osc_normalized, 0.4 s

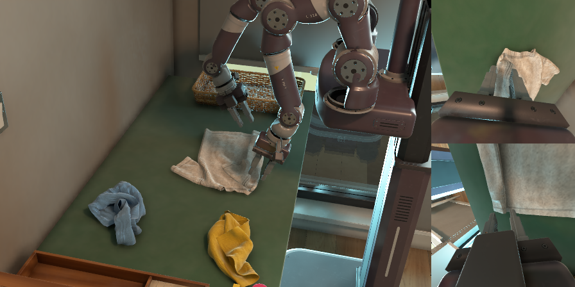R 376 -100 849, -51 0 -86, 85 9 -51, 30. L 283 181 843, 35 0 -94, 94 0 35, 30. Base. Camera 117 1473 1744, 19 -83 -53, -97 -24 2

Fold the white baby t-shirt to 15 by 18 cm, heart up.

[0.036, 0.001, 0.087, 0.000, 0.000, 0.000, 0.36, -0.027, -0.001, 0.093, 0.000, 0.000, 0.000, 0.36, 0.000, 0.000, 0.000]
